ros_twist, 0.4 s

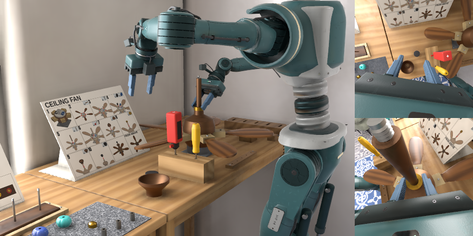R 473 -108 977, 14 72 -68, 98 -19 0, 41. L 445 297 1103, 31 -15 -94, -42 -91 0, 54. Base. Camera -469 1431 1358, 55 -80 -23, -83 -56 -1

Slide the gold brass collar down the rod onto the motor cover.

right_twist: {linear: {x: 0.001, y: 0.000, z: 0.001}, angular: {x: 0.00, y: -0.01, z: 0.01}}
right_gripper: {position: 0.056}
left_twist: {linear: {x: 0.023, y: -0.031, z: -0.201}, angular: {x: 0.13, y: -0.25, z: 0.39}}
left_gripper: {position: 0.109}
cmd_vel: {linear: {x: 0.000, y: 0.000}, angular: {z: 0.000}}
